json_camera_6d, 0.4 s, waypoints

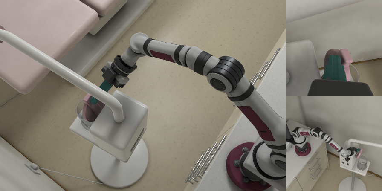R -163 15 879, -63 69 36, -63 -72 28, 0. Camera 1849, 2 -38 -92
{"arm": {"position": [-0.163, 0.015, 0.879], "rotation": [-0.450, 0.049, -0.892, -0.631, -0.723, 0.279], "gripper": 0.000}}

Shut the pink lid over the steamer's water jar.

{"arm": {"position": [-0.217, -0.001, 0.914], "rotation": [-0.527, 0.006, -0.850, -0.494, -0.816, 0.301], "gripper": 0.000}}
